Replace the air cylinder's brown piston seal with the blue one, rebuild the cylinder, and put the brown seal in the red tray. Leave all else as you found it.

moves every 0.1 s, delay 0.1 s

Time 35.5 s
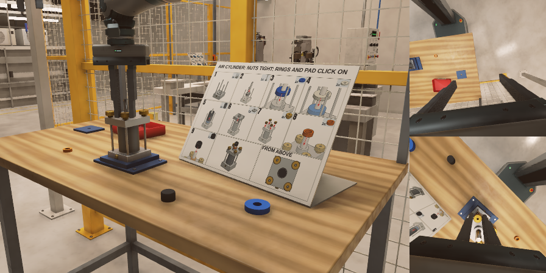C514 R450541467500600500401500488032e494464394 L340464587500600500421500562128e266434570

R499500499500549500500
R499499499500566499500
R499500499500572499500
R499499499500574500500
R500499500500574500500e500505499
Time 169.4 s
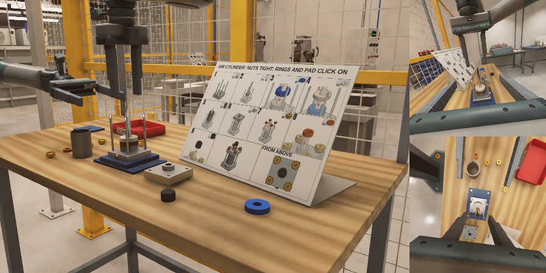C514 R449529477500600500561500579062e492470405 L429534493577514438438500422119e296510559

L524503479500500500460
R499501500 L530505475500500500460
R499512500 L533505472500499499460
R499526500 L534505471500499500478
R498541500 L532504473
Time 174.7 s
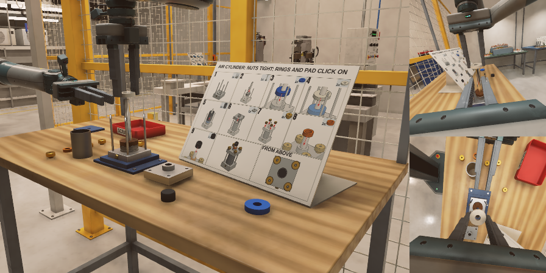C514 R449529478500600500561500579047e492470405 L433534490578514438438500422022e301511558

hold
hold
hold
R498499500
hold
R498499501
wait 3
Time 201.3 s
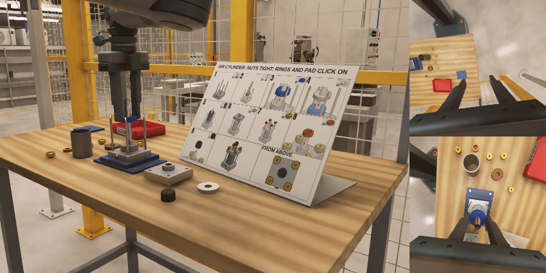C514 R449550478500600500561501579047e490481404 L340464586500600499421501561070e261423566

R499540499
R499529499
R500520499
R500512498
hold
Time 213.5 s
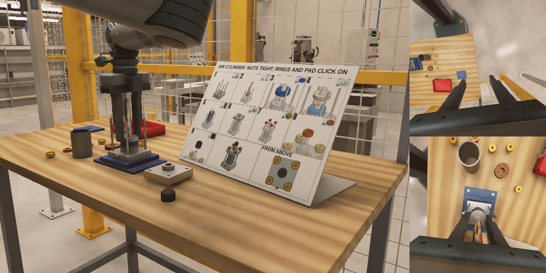C514 R448559478500600500561500579047e489486403 L340464586500600499421501561070e261423566

hold
hold
R500502498
R500499498
R500496498
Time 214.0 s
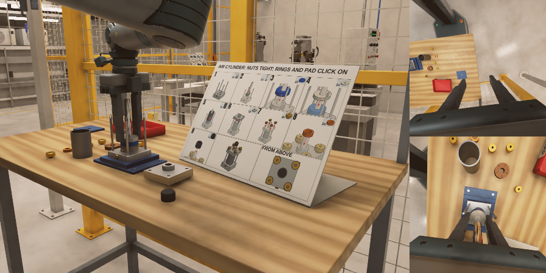C514 R448559478500600500561500579047e489486403 L340465586500600499421501561070e261424566

R500494498
R500493498
hold
R499496499
hold
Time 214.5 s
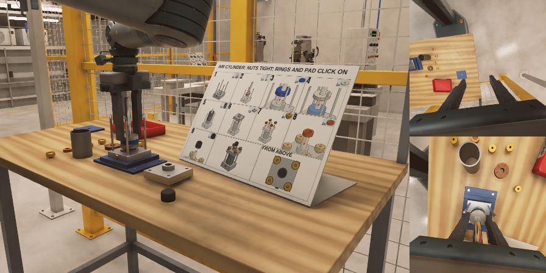C514 R449558477500600500561500579047e489485403 L340464586500600499421500561070e261423566

hold
hold
R499502499
R499505499
R499505499
R500503499
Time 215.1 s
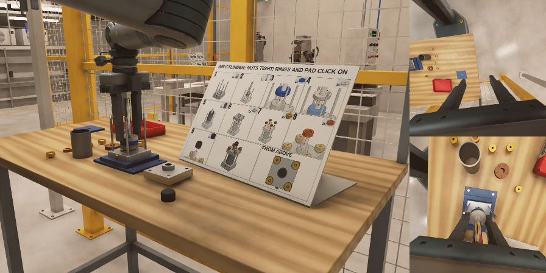C514 R448559478500600500561500579047e489486403 L340464586500600499421501561070e261423566

hold
hold
R500501499500500500515
hold
hold
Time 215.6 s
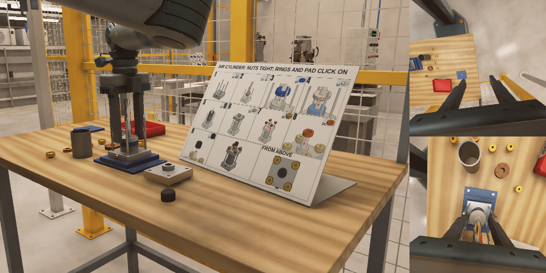C514 R449560478500600500561500579062e489486403 L340464586500600499421501561070e261424566

hold
R499497499
R500486499
R500472499
R500452499e507475503
R499438499e508467506
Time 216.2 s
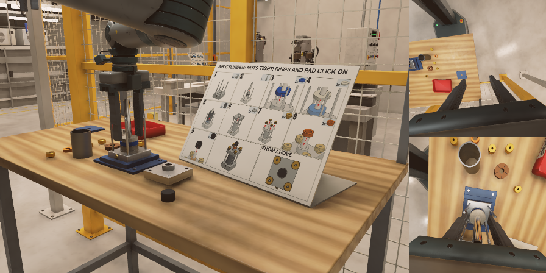C514 R449555478500600500561500579062e490483403 L340464586500600499421501561070e261423566

R499427499
R495426501500500500510
R479439507
R461458515
R445485522
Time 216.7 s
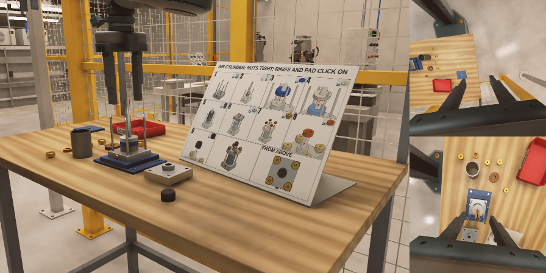C514 R446529479500600501561500579072e492470410 L340464586500600499421500561070e261423566

R438508525
R437527525
R440540522
R446549519e473536547
R452554517
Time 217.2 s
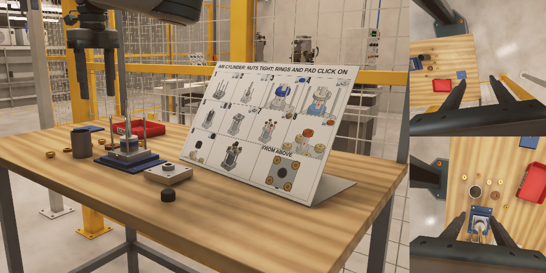C514 R421537489500600499561500579072e483479433 L340465586500600499421501561070e261423566

R462552514
R472544510
R484529505
hold
hold
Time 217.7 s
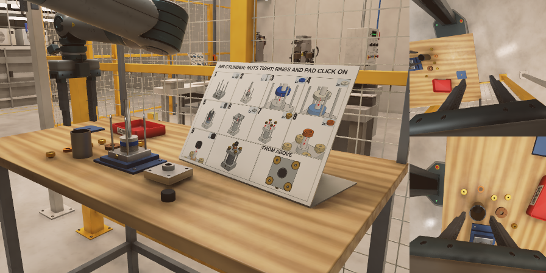C514 R410553493500600499561500579072e476490440 L340465586500600499421501561070e261423566

hold
hold
hold
R500511499
R501523499
R501537498
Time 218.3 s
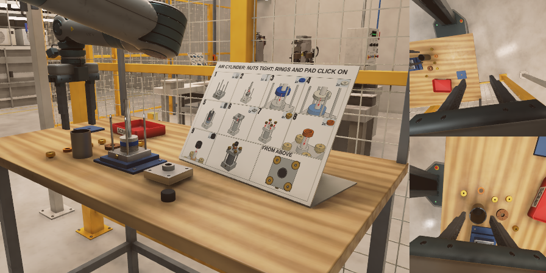C514 R410556494500600500561500579072e476492440 L340464586500600499421501561070e261423566

R501543498
R500539499
R500531498
R500518499
hold
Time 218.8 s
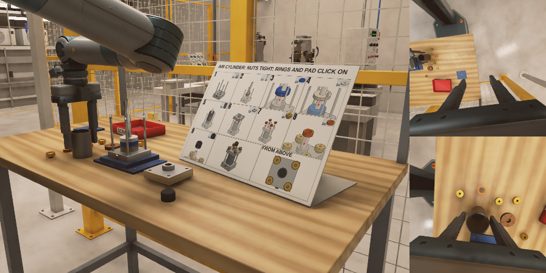C514 R410569493500600500561500579072e474499437 L340464586500600499421501561070e261423566

hold
hold
hold
R500499499500500500460
R500499499500500500460
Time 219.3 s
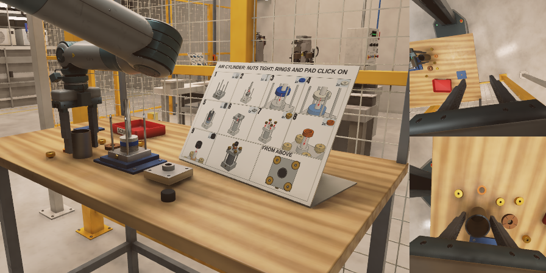C514 R410571493500600500561500579070e474500437 L340464586500600499421501561070e261423566

R500499499500500500460
R500499499500500500490
R500499499500500500490
R500499499500500500490
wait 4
R500486498
R502472498
R507452496
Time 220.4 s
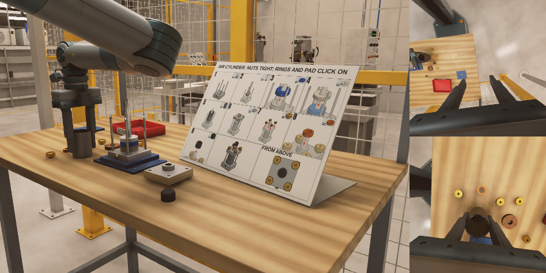C514 R410569493500600500561500579055e474498437 L340465586500600499421501561070e261423566

R513438493
R521431490
R528430486
R535433483e525452478
R541436481
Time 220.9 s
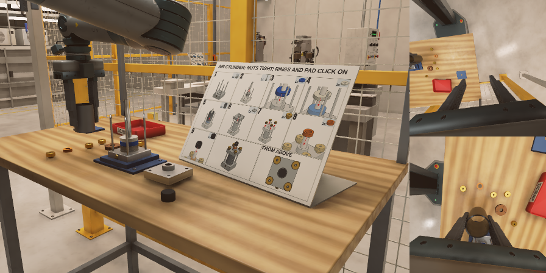C514 R418543490500600500561500579055e482483434 L340464586500600499421501561070e261423566

R547441478
R552446476
R558455474
R560468473
R552498476
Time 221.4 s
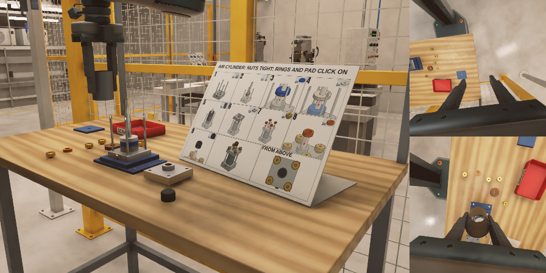C514 R436525483500600500561500579055e491468416 L340464586500600499421501561070e261423566

R539528482
R523554489
R511566494
R504563497e495530491
R500553498e495524495
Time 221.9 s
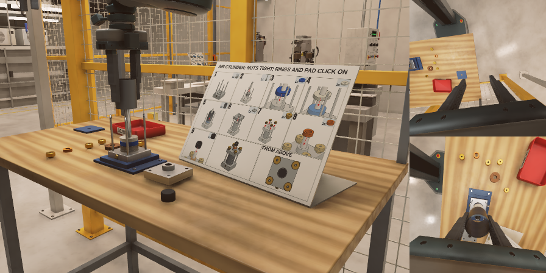C514 R449538478499600499561501579055e491476404 L340464586500600499421501561070e261423566

R500534499
hold
hold
R499501499
hold
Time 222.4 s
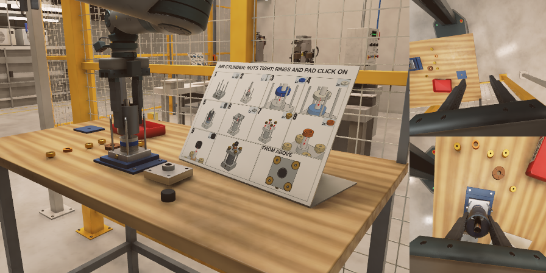C514 R449550477500600500561500579055e490480403 L340464586500600499421501561070e261423566

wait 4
R499498499
hold
hold
R501501501496500503500
R502504503492500506500
R502505504492500507500
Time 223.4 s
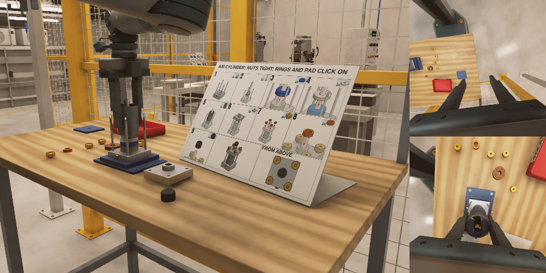C514 R449550478496600495561506579055e490480405 L340464586500600499421500561070e261423566

R501505503
R499504500
R498503498
R498502497
R500501496
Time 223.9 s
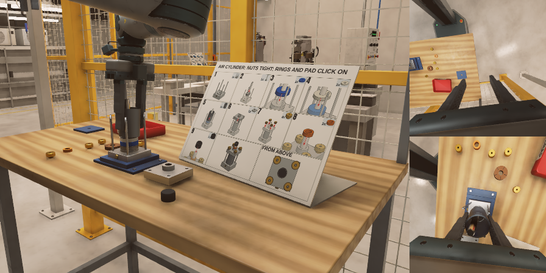C514 R449552478493599492561510579055e490481407 L340464586500600499421500561070e261423566

R500501496
R499500497
R498500498
R498500498
R499501499
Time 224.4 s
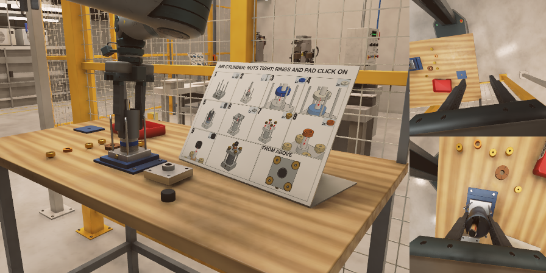C514 R449552478493599492561510579055e490481406 L340464586500600499421501561070e261423566

hold
R501502501
R502502502
hold
hold
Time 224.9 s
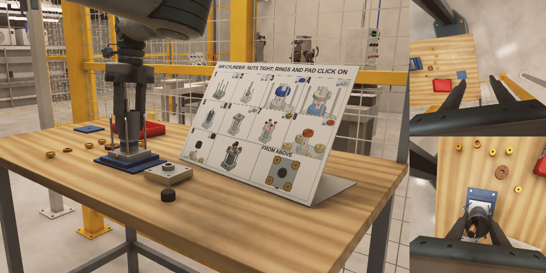C514 R449553478493599492561511579055e489482407 L340464586500600499421501561070e261423566

hold
R500500500
R500501500
R499502500
hold
R499501500
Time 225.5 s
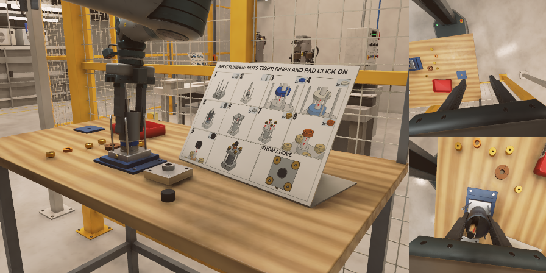C514 R449554478493599492561511579055e489482407 L340464586500600499421501561070e261423566

R500500499
R500500498
R501500497
R499500497
R498500497
R497500497500500499500
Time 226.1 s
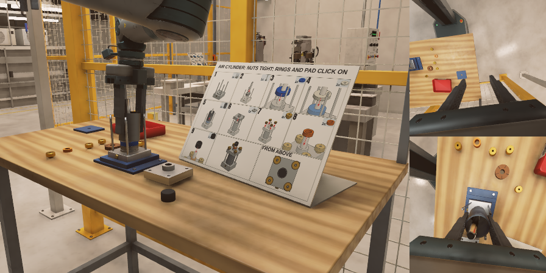C514 R449554478493599492561510579055e489482406 L340464586500600499421501561070e261423566

R497501498501500499500
R498501498502500498500
R499502499502500498500
R500502499503500498500
R500502499
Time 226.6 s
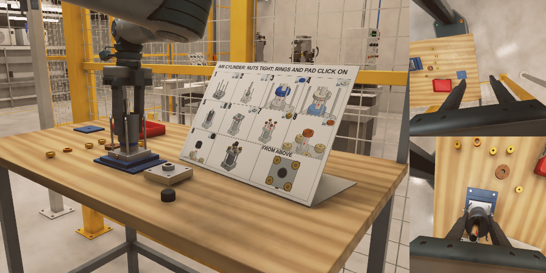C514 R448555478496600495561507579055e489483406 L340464586500600499421501561070e261423566

R500501499502500499500
hold
hold
hold
R500503499
R500506499
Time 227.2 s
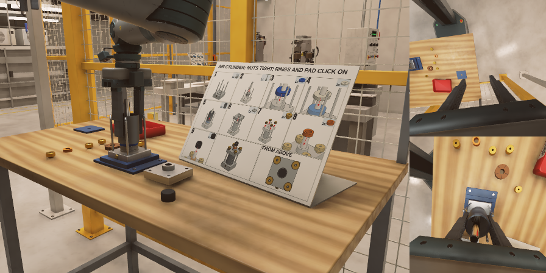C514 R448556478496600496561506579055e489483405 L340464586500600499421501561070e261423566

R500509500
R501509501
R501507501
R501506500
R500503500
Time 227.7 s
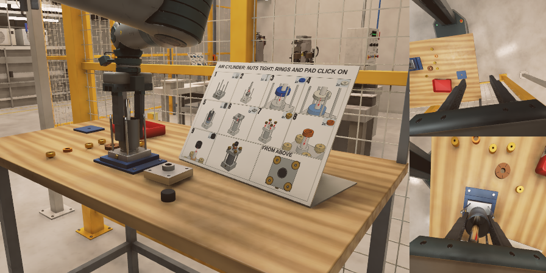C514 R449559478496600495561506579055e489485405 L340464586500600499421501561070e261423566

R499502500
R499501500
R500501499
R501500499
R501500498
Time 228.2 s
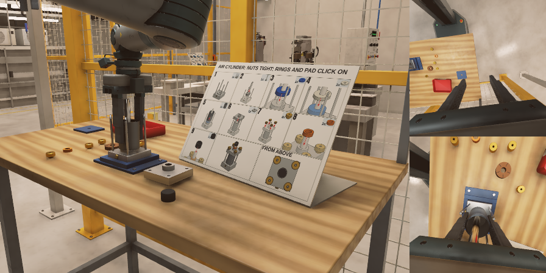C514 R449560478496600495561506579055e489485405 L340464586500600499421500561070e261423566

hold
R499499498
R499500498
R498500498
R498500498501500499500
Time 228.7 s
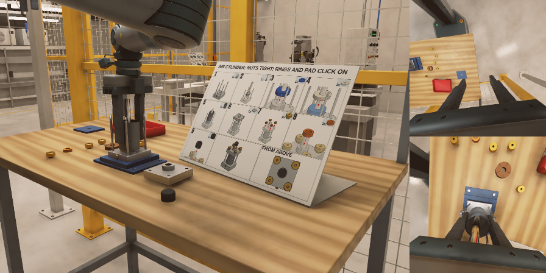C514 R449560478496600496561505579055e489486404 L340464586500600499421501561070e261423566

R498500498502500498500
R499500498503500498500
R499501499503500497500
R499501499
R500502499
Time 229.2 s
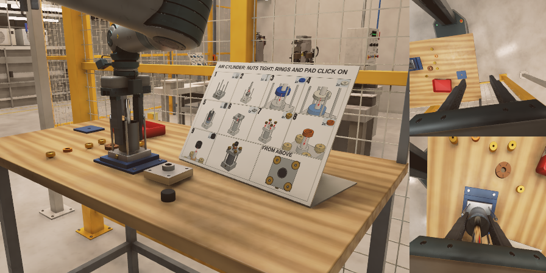C514 R448561478499600499561501579055e489486403 L340464586500600499421501561070e261423566

R500501500501500500500
R500501499
hold
hold
R500500499500500500517
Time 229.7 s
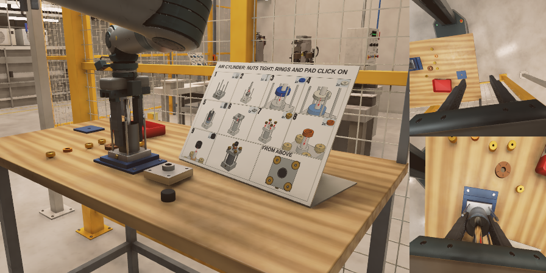C514 R448562478500600500561500579055e488486403 L340464586500600499421501561070e261423566

hold
hold
hold
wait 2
R499497499
R499486499
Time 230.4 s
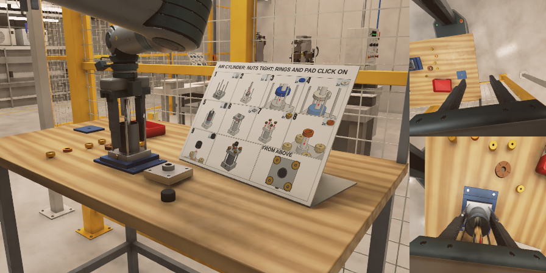C514 R449562478500600500561500579072e488486403 L340464586500600499421501561070e261423566

R499471499
R500452499
R500437499
R500427499e509462507
R501424497
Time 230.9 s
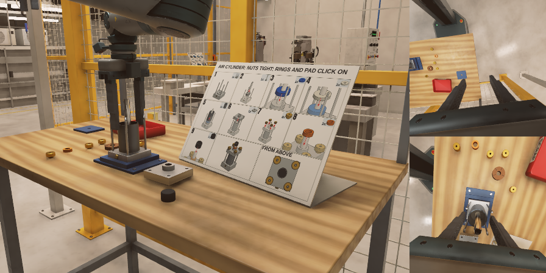C514 R448544478500600500561500579072e491478404 L340464586500600499421500561070e261423566

R511432487
R524446474499500500528
R537471461
R545496452
R547520450
